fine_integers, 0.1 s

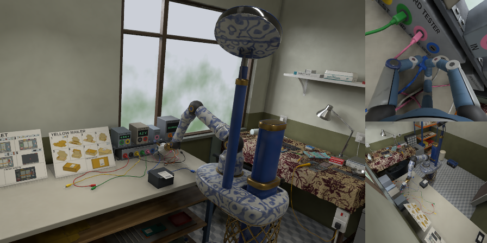R 731 64 41, 84 4 -55, 20 -95 24, 9, tips 0 -17 145, 5 2 140, -10 12 144. Base. Camera -876 1141 818, 75 -61 -26, -61 -79 9
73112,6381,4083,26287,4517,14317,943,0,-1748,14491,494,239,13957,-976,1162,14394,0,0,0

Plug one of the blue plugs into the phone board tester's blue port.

73364,6418,4119,26286,4516,14326,0,0,-651,13982,183,123,13792,-5,-5,13698,1,7,0
